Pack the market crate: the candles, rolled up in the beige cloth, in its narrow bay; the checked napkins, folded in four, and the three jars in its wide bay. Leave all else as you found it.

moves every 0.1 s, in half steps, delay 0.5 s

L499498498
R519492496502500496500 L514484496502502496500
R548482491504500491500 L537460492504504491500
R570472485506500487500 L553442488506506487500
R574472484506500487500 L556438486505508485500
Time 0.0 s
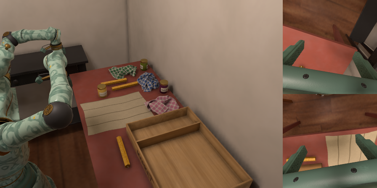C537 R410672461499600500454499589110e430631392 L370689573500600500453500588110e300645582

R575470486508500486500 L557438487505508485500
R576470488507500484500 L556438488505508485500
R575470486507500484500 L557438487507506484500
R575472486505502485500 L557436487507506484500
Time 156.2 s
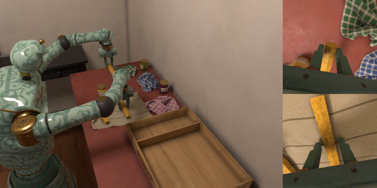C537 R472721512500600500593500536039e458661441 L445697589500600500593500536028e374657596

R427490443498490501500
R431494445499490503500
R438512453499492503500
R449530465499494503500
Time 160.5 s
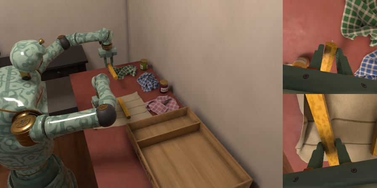C537 R449718493500600500588500547027e463657423 L445697589500600500593500536028e374657596

R542502517
hold
R500498500
hold
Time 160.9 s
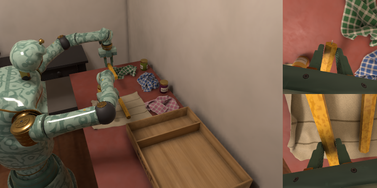C537 R456716496500600500590500543027e462656424 L445697589500600500593500536028e374657596

R499500498500502500500
hold
hold
R500514504500502500500
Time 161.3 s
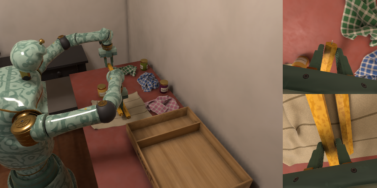C537 R466717500500600500593500536027e462658428 L445697589500600500593500536028e374657596

R500528507500504500500
R499530505
R499518503
R498512501502500499500
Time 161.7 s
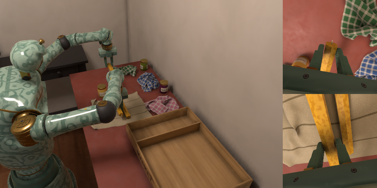C537 R466717500500600500593500535027e462658427 L445697589500600500593500536028e374657596

R497512499
R499514498
R499512498
R500506500
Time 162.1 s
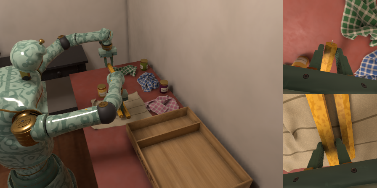C537 R466722501500600499594500534027e462661429 L445698589500600500593500536028e374657596

hold
hold
hold
R497498499500500500510
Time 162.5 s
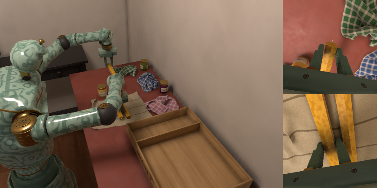C537 R466725501500600500594500534027e462663429 L445697589500600500593500536028e374657596

R497498499500500500504
hold
hold
R499500498
hold
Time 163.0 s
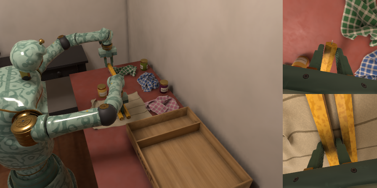C537 R466726501500600500594500534027e462663429 L445697589500600500593500536028e374657596

hold
hold
R500486500
R499474498
R497466499
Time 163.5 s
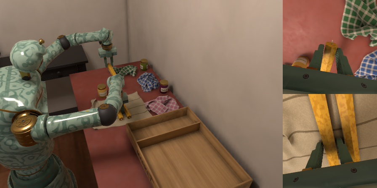C537 R466726501500600500594500534031e462663429 L445697589500600500593500536028e374657596

R497468499
R500468500
R501468495
R513468471
R526470445
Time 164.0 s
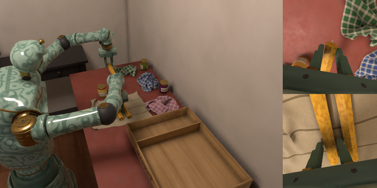C537 R466722501500600500594500534031e462661429 L445697589500600500593500536028e374657596

R536468430500498500500
R535468429
R533468430
R533470430
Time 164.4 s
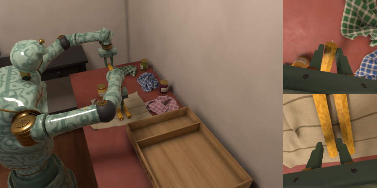C537 R466715499500600500594500534031e462657426 L445697589500600500593500536028e374657596

R536470430498498501500
R533470434
R520480458
R506492483
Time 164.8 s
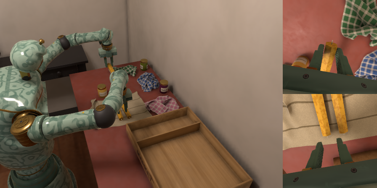C537 R474709485500600501594499535031e462653413 L445697589500600500593500536028e374657596

hold
hold
L505502474
L511506447
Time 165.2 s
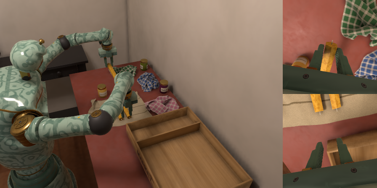C537 R480703472500600501593500536031e461650402 L445697589500600500593500536028e374657596

L514508436
L515508435
L514508436
L515508435
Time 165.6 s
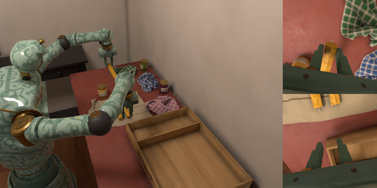C537 R480704472500600500593500536031e461650402 L445697589500600500593500536028e374657596

L515508435
L514508436
L514508436
L514508436
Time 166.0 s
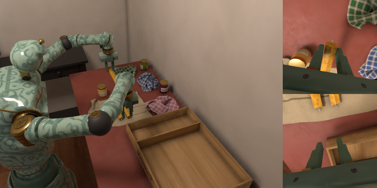C537 R480704472500600500593500536031e461650402 L448700574500600500593500536028e380657593

L514508436
L515510438
L513516444
L512522449
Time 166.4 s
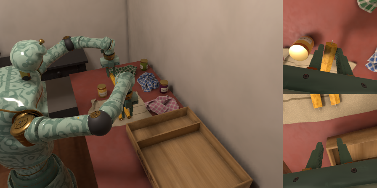C537 R480704472500600500593500536031e461650402 L451702563500600500593500536028e384657591

L512524449
L512526449
L513526451
L510524454
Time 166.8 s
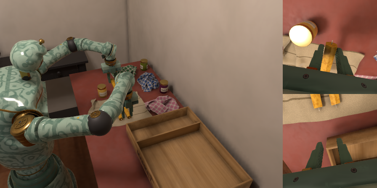C537 R480704472500600500593500536031e461650402 L454704550500600500593500536028e391656586

L506514471
L500504488
hold
hold
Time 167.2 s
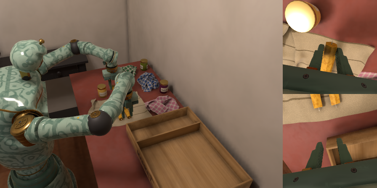C537 R480704472500600500593500536031e461650402 L457710538500600500593500536028e399659580

L500498500
hold
R495502519500500500540
R485506553500500500540
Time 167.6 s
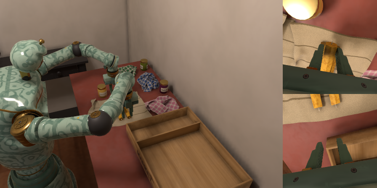C537 R480703472500600500593500536031e461650402 L458712535500600500593500536028e400660578

R476510579500500500540
R474510590500500500523
R479518570
R485532541502500499500
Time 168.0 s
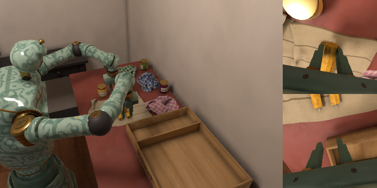C537 R480704473500600500593500536036e461650403 L458712534500600500593500536028e401660578

R492542518
R495546512
R496544509
R498536504
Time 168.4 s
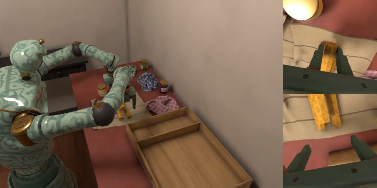C537 R476707489499600499593501536090e462651418 L458712535500600500593500536028e401660578

R498530501
R499528498
R497530499
R499530498
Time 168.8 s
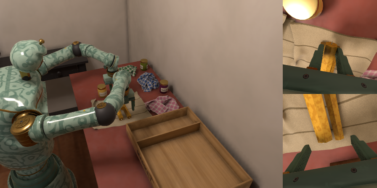C537 R475716493500600500594500535090e463657421 L458712535500600500593500536028e401660578

R500522500
hold
hold
R497498499
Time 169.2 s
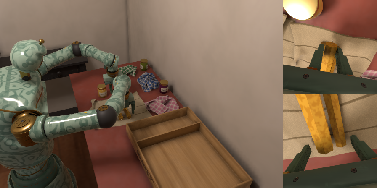C537 R475723493500600500594500535090e463661421 L458712535500600500593500536028e400660578

hold
hold
hold
R500498500500500500497
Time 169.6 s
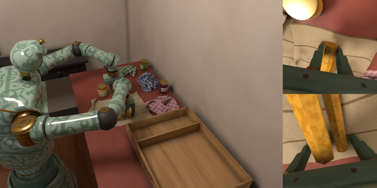C537 R475726493500600500594500535090e463662422 L458712535500600500593500536028e400660578

R500498500499500498496
R499498498499500498497
R497498499
R497498499500500500497
hold
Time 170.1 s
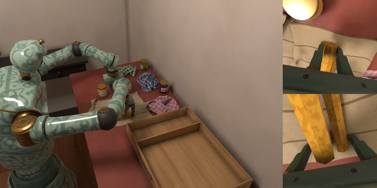C537 R475726493500600500594500535089e463662422 L458712535500600500593500536028e400660578

R500500500500500500497
hold
R499500498500500500497
hold
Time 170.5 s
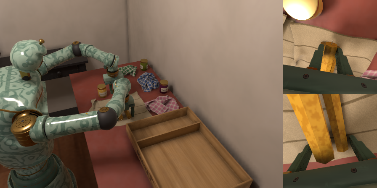C537 R475725493500600500594500535081e463662422 L458712535500600500593500536028e400660578

R497498499500500500497
hold
R498498501500500500497
R500498500
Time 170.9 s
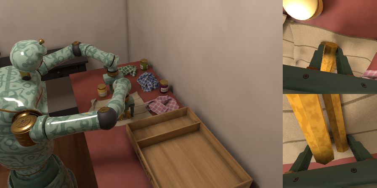C537 R475726493500600500594500535078e463662422 L458712535500600500593500536028e400660578

R500498500500500500497
hold
R499498498502500499497
hold
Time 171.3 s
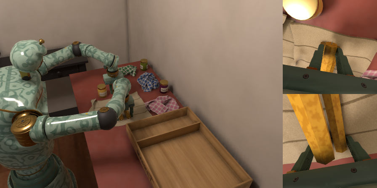C537 R474726493500600500594500535069e463662422 L458712535500600500593500536028e400660578

hold
hold
hold
hold
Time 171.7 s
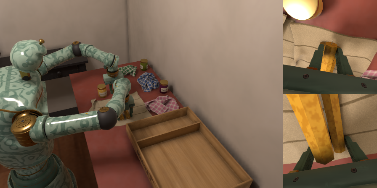C537 R475726493500600500593500535063e463662422 L458712535500600500593500536028e400660578

R498500501500500500497
R498500501500500500497
hold
R499498498
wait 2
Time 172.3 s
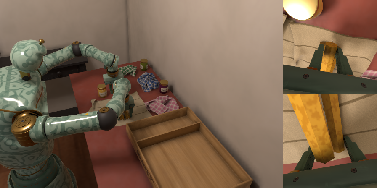C537 R475725493500600500594499535063e463662421 L458712535500600500593500536028e400660578

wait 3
L505506488
L508516479
L513520474
L512518477
L508514486
L501512495
